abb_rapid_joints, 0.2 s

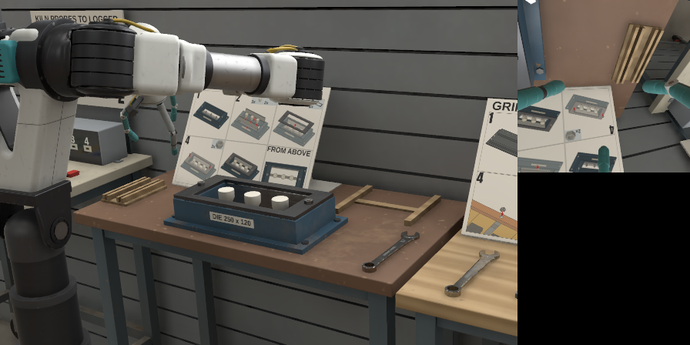R joints 76 32 -88 136 43 -85 42, 511 76 1036, 50 28 -82, 34 80 49, 110, tips 0 -62 199, 53 31 199, -53 30 200. Torso joints 411. Base. Camera -872 -963 1467, 83 47 -30, 47 -88 -6
MoveAbsJ [76.1,31.6,-87.9,135.9,43.4,-84.8,42.2], vmax, fine, tool0;
g_MoveTo 109.6;
Set_thumb [0.0,-61.6,199.0];
Set_index [52.8,31.0,199.3];
Set_middle [-52.5,30.4,200.0];
Set_torso [411.2];
Set_base [0.0,0.0,0.0];

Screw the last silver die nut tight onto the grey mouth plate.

Stop;
